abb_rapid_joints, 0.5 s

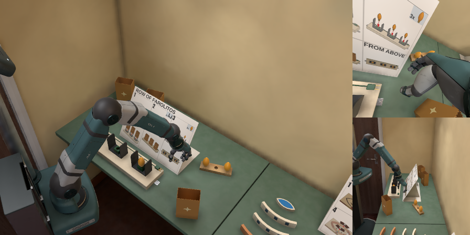R joints -3 30 109 21 8, 567 46 147, -30 7 -95, 95 -7 -31, 50, tips 15 14 124, 24 79 125, 6 79 125. Torso joints 688. Base. Camera 42 -846 1451, 35 61 -70, 88 -48 2
MoveAbsJ [-2.9,30.3,109.2,21.3,8.4], vmax, fine, tool0;
g_MoveTo 50.0;
Set_thumb [15.1,14.4,124.1];
Set_index [23.9,79.4,125.4];
Set_middle [6.5,79.4,125.1];
Set_torso [687.7];
Set_base [0.0,0.0,0.0];

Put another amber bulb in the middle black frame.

MoveAbsJ [-0.6,43.9,93.2,9.3,1.1], vmax, fine, tool0;
g_MoveTo 50.1;
Set_thumb [15.2,14.2,124.1];
Set_index [23.3,79.8,124.7];
Set_middle [6.4,79.1,124.9];
